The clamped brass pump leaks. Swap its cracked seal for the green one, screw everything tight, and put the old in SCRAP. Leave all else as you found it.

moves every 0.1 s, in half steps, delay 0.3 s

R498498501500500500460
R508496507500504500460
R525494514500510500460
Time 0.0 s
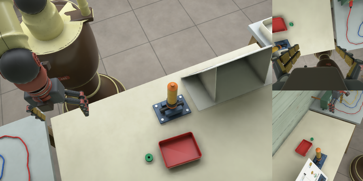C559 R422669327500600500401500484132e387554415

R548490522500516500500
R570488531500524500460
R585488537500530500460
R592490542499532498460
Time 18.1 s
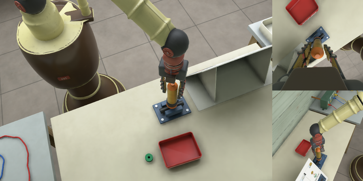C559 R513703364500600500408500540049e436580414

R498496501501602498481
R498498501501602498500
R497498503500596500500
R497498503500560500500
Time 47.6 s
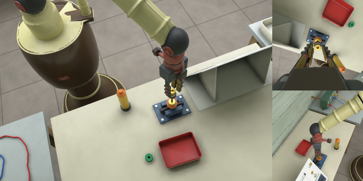C559 R513702364500600500421500439033e436580414

R498498501501608498500
R497496503501610498500
R498496501500610500500
R498498501500610500500
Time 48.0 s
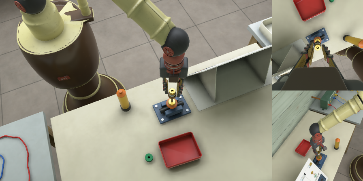C559 R513702364500600500400500508033e436580414

R498500501500610500500
R497498503498608499486
R498498501498608499500
R498498501501602498500
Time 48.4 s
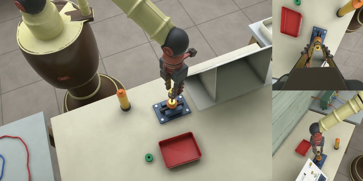C559 R513702364500600500447500585033e436580414

R498498501501564498500
R498498501500522500500
hold
hold
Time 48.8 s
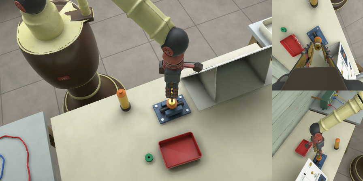C559 R513702364500600500516500599033e436580414

hold
R499498502500500500493
hold
hold
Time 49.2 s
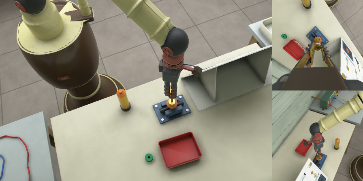C559 R512702364500600500535500594024e436580414

R498498501498454499500
R498498501498408499500
R498498501500390500500
R499498502500390500500
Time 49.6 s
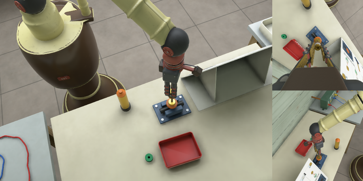C559 R513702364500600500535500594024e436580414

R499498502500390500500
R499498502500390500500
R499498502500392500500
R499498502500392500500
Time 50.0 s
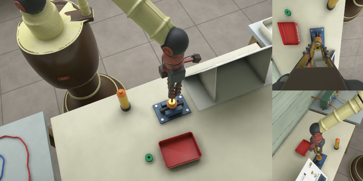C559 R512702364500600500460500592024e436580414

R497498503500390500500
R497498503500390500500
R497498503500390500500
R497498503499390502500
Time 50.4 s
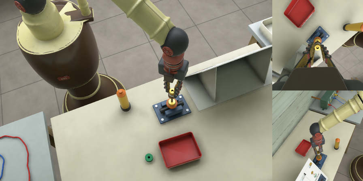C559 R513702364500600500406500533024e436580414

R497498503499390502500
R497498503499390502500
R497498503499392502500
R497498503499392502500
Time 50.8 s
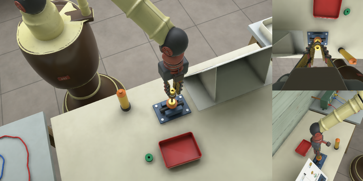C559 R513702364500600500412500452024e436580414

R497498503499390502500
R497498503499390502500
R497498503499390502500
R495498503500390500500
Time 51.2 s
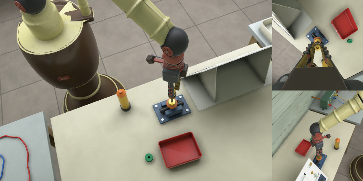C559 R513702364500600500476500403024e436580414

R496498501500390500500
R496498501499392502500
R498498501499392502500
R498498501500390500500
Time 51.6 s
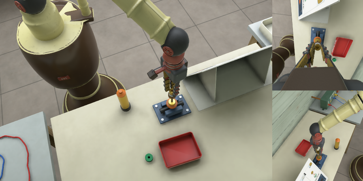C559 R513702364500600500556500417024e436580414

R498498501500390500500
R498498501498390499500
R498498501498390499500
R498498501500398500515
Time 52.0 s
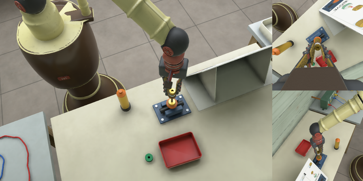C559 R513702364500600500599500486024e436580414

R498498501500436500509
hold
hold
hold
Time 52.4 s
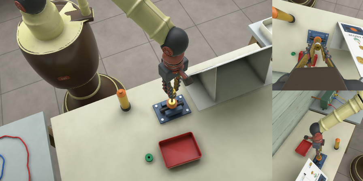C559 R513701364500600500578500562024e436580414

hold
hold
hold
R498496501500546500500
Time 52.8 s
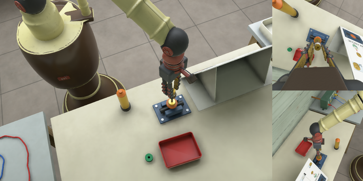C559 R513701364500600500572500569033e436580414

R498496501500592500500
R498498501500608500500
R498500501500610500500
R498498501500610500500
R498498501498610499500
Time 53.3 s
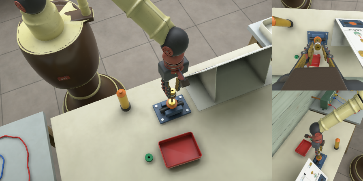C559 R513701364500600500591500541033e436580414

R498498501498608499500
R497498503500608500500
R498498501501610498500
R498498501501610498500
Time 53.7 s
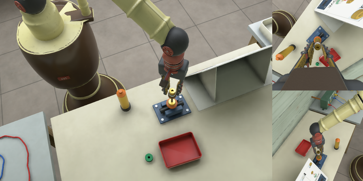C559 R513701364500600500592500460033e436580414

R498498501500610500500
R499496502500610500500
R499498502500608500500
R498498501500608500500
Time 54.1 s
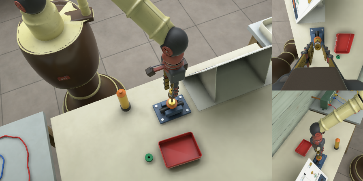C559 R512701364500600500522500402033e436580414

R498498501501610498500
R498498501501610498500
R495498503500610500500
R498498501500608500500
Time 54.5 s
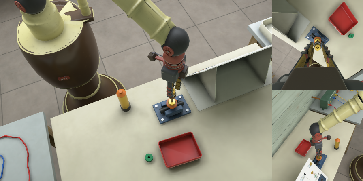C559 R513701364500600500443500418033e436580414

R499498502500608500500
R498498501500610500500
R497498503500610500500
R497496503499610498500
